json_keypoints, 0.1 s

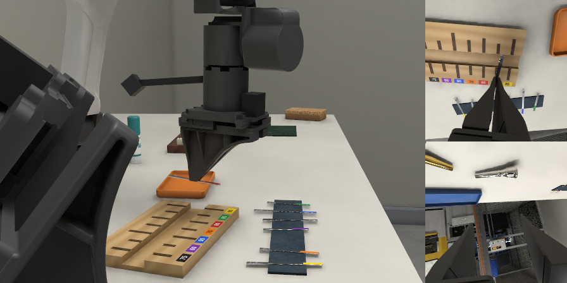R 304 -346 118, 70 34 -63, -42 91 2, 75. L 302 113 75, -3 1 -100, 40 92 -1, 4. Camera 381 -558 257, -8 98 -20, 100 8 -2
{"right": {"points": [220.4, -386.6, 194.3, 323.9, -389.2, 117.2, 283.9, -303.0, 119.3]}, "left": {"points": [305.9, 112.5, 195.1, 307.2, 124.1, 75.1, 297.8, 102.4, 75.3]}}

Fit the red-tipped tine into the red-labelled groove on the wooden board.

{"left": {"points": [288.4, 98.1, 179.5, 288.0, 108.5, 59.5, 282.1, 89.4, 59.5]}}
